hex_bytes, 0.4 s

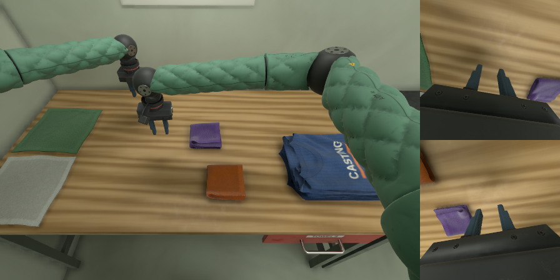R -184 557 535, 0 100 0, -100 0 -7, 35. L -315 557 762, 0 100 -1, 100 0 -7, 35. Base. Head 0 48. Camera 1498, 0 75 66, 100 0 0

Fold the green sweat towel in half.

7F28C37F97F281089AAEE87B7A07FC80F7F5763AEA800800800800800
